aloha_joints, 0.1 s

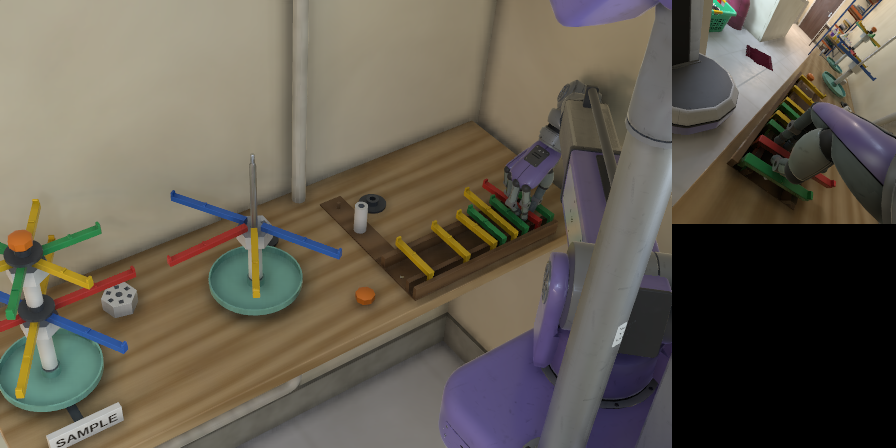R joints 43 76 225 25 -103 -136, 527 -356 44, -1 0 -100, -5 100 0, 14, tips 15 33 122, 24 62 123, 6 62 122, -9 31 78, -18 32 70. Torso joints 660. Base. Camera -457 808 1297, 61 -44 -66, -56 -83 3
[0.752, 1.320, 0.225, 0.439, -1.801, -2.378, 0.15, 0.015, 0.033, 0.122, 0.024, 0.062, 0.123, 0.006, 0.062, 0.122, -0.009, 0.031, 0.078, -0.018, 0.032, 0.070, 0.660, 0.000, 0.000, 0.000]

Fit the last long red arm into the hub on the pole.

[0.753, 1.321, 0.224, 0.442, -1.796, -2.382, 0.06, 0.015, 0.038, 0.122, 0.024, 0.057, 0.122, 0.006, 0.058, 0.122, -0.009, 0.031, 0.078, -0.018, 0.033, 0.071, 0.660, 0.000, 0.000, 0.000]
